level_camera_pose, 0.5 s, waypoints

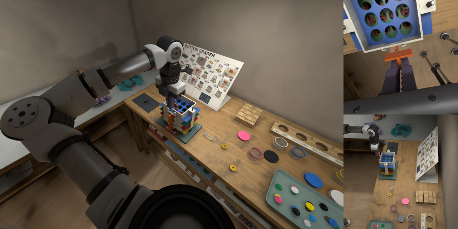R -6 381 409, 1 100 -1, 73 -1 -68, 5. Base. Head 10 47. Camera 593, 0 73 68, 100 0 0
R499595352501600499573499432005 B500500500 E500500

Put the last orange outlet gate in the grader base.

R497599354500600500573500432000 E501500
